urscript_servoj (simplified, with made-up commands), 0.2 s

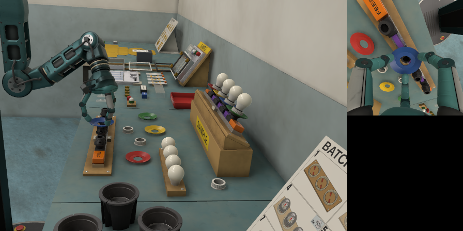R joints -11 -7 134 -36 -103 -134, 343 -11 903, 0 0 -100, -64 77 0, 62, tips 0 -37 152, 36 21 152, -34 20 152. Torso joints 711. Base. Camera 598 -1069 1318, -2 94 -34, 100 5 7
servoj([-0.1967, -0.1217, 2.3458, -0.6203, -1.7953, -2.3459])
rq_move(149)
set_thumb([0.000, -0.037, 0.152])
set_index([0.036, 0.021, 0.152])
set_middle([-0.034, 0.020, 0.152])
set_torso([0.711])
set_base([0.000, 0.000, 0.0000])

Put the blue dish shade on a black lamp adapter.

servoj([-0.2000, -0.1334, 2.3312, -0.6188, -1.7755, -2.3283])
rq_move(174)
set_thumb([0.000, -0.025, 0.148])
set_index([0.017, 0.010, 0.146])
set_middle([-0.016, 0.010, 0.147])
set_base([0.000, 0.000, -0.0001])
